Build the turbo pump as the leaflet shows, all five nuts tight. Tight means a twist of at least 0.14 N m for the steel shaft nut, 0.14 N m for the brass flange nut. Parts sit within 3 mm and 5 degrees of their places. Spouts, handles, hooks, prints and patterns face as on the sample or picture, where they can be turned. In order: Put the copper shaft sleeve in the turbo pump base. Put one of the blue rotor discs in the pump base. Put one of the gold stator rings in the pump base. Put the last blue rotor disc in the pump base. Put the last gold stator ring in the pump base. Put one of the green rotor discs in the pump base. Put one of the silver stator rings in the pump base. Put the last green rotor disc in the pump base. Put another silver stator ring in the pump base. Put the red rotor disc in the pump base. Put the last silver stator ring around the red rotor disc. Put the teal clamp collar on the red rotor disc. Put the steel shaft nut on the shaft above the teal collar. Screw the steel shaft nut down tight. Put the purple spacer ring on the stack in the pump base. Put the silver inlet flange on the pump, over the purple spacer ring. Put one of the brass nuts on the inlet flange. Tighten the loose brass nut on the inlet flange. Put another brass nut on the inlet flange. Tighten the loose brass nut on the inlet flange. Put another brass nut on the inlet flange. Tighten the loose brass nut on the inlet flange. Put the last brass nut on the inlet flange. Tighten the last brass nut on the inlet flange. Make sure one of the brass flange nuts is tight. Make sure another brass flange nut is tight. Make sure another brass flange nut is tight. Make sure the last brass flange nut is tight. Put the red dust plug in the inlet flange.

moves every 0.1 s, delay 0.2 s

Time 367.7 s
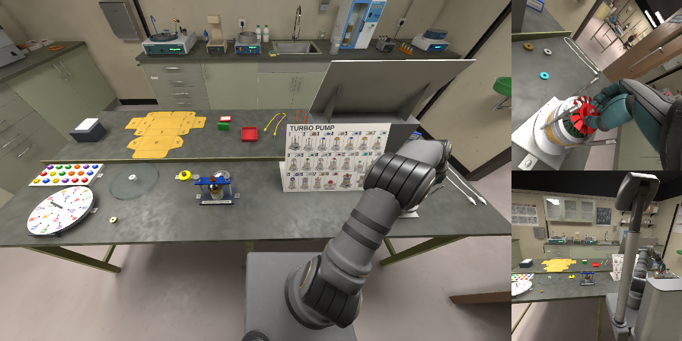C550 R659629347505600500600495502018t513523605i518554606m503552605e568562301 E500550

R500501501t500506499i500497499
R499501500m500499499
hold
Rt501506499
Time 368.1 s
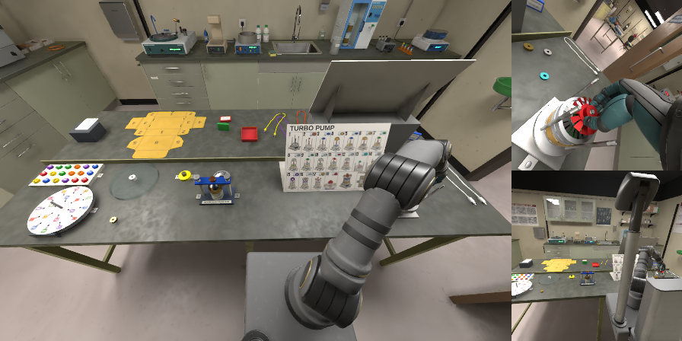C550 R659629347505600500600495502018t513522604i518553606m504552605e568562301 E500550

hold
Rt501507499i499496499
Rt501508498i499495499
hold
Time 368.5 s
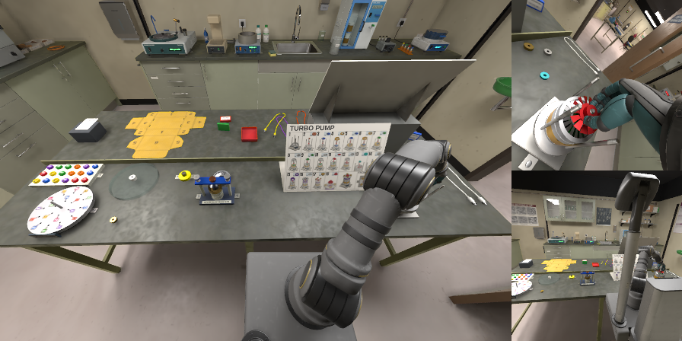C550 R659629347505600500600495502017t513523604i518554605m504552605e568562301 E500550

Rt500506499
Ri500496499
R501500500t500505499
hold
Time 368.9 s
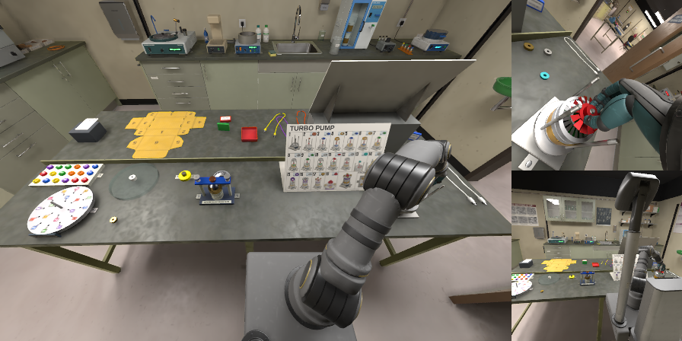C550 R659629347505600500600495502017t513523604i517554606m504552605e568562301 E500550

Rt500505499i500497499m499500500
Rt500504499
Rt500503499
Ri500498499
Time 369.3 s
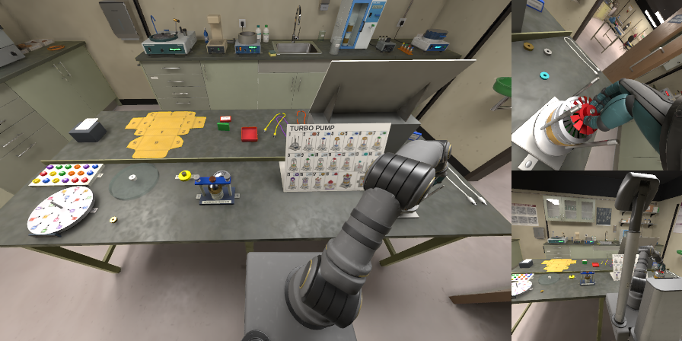C550 R659629347505600500600495502017t513523605i518554606m503552605e568562301 E500550

hold
R500503500t501506499i500497499
R500510500
R500514500t501507499m501499500
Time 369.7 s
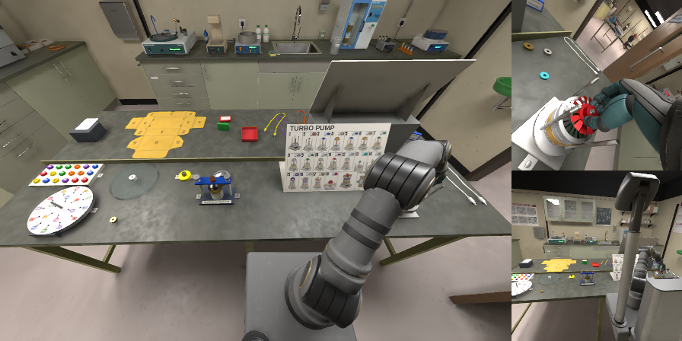C550 R659629347505600500600495502018t513522604i518553605m503552605e568562301 E500550

R501515500
R501511500
hold
hold
